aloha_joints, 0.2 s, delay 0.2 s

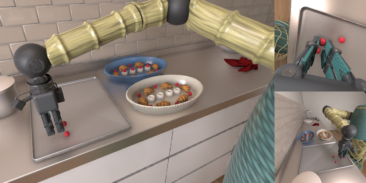R joints 105 -3 77 88 105 77 7, 629 310 59, 1 -1 -100, 99 -17 1, 16. Torso joints 609. Base. Camera 107 366 475, 68 -51 -53, -60 -80 1
[1.832, -0.058, 1.335, 1.535, 1.838, 1.349, 0.127, 0.14, 0.609, 0.000, 0.000, 0.000]

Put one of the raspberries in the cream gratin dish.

[1.880, 0.120, 1.346, 1.714, 1.848, 1.364, 0.125, 0.14, 0.609, 0.000, 0.000, 0.000]
